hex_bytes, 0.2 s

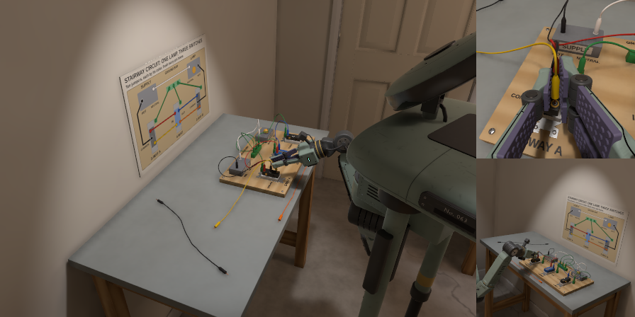R 123 738 1122, -89 43 14, 15 -1 99, 7. Base. Camera 823, -1 54 84, 100 2 0

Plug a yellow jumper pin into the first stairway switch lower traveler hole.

7F47FE7DF800800800FFF800800800
